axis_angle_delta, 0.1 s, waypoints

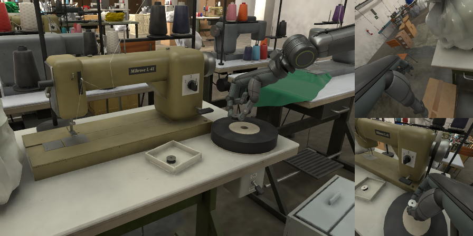R 369 -541 88, 24 34 -91, 82 -57 0, 10, tips 18 35 148, 18 73 149, 8 52 77, -12 50 69, -26 49 62. L 729 265 227, 0 0 -100, -100 0 0, 114, tips 18 13 147, 25 -124 148, 5 -124 149, -15 -125 145, -33 -123 122. Camera 372 301 403, 19 -91 -37, -98 -21 1

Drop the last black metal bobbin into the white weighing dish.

right position: 4.0 9.7 -0.3; rotation: 0.09 -0.04 -0.99 5.0; gripper: 0.0; thumb: 0.1 0.7 -0.2; index: 0.1 -0.6 -0.1; middle: 0.0 0.0 0.1; ring: 0.0 0.0 0.0; little: 0.1 0.0 0.0
left position: 0.0 0.0 0.0; rotation: -0.81 -0.55 -0.21 0.1
